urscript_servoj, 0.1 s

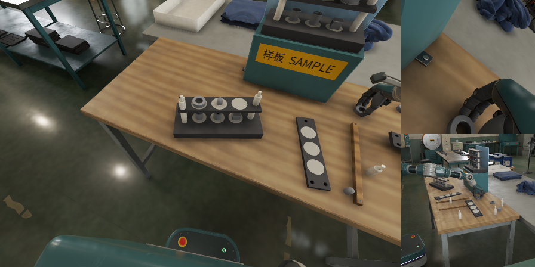R joints 97 60 -119 58 96 -38 16, 650 -518 18, -2 0 -100, 96 -27 -2, 36, tips 15 18 125, 24 70 126, 7 70 126, -10 40 66, -22 40 59. Torso joints 615. Base. Camera 123 7 503, 54 10 -84, 17 -99 0
servoj([1.6937, 1.0554, -2.0748, 1.0157, 1.6680, -0.6589, 0.2749])
rq_move(158)
set_thumb([0.015, 0.018, 0.125])
set_index([0.024, 0.070, 0.126])
set_middle([0.007, 0.070, 0.126])
set_ring([-0.010, 0.040, 0.066])
set_little([-0.022, 0.040, 0.059])
set_torso([0.615])
set_base([0.000, 0.000, 0.0000])

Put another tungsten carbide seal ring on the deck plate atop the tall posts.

servoj([1.6956, 1.0584, -2.0763, 1.0215, 1.6640, -0.6588, 0.2792])
rq_move(203)
set_thumb([0.017, 0.036, 0.121])
set_index([0.023, 0.062, 0.124])
set_middle([0.006, 0.063, 0.123])
set_ring([-0.010, 0.040, 0.063])
set_little([-0.021, 0.040, 0.057])
set_base([0.000, 0.000, 0.0001])
